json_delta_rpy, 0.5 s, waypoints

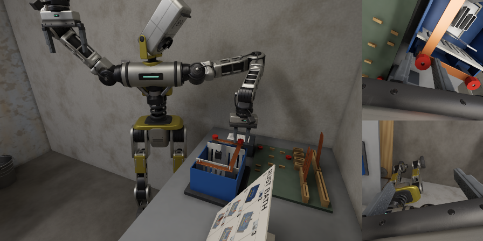R 313 -255 564, 0 0 -100, 0 -100 0, 110. L 281 411 169, 0 0 -100, -16 -99 0, 36. Base. Camera 1059 177 601, -92 -4 -39, -3 100 -2

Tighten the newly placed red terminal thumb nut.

{"right": {"position": {"x": 0.1, "y": -0.1, "z": 0.0}}, "left": {"position": {"x": 0.4, "y": 0.9, "z": 0.9}, "rotation": {"roll": 0.0, "pitch": 0.0, "yaw": 25.2}}}
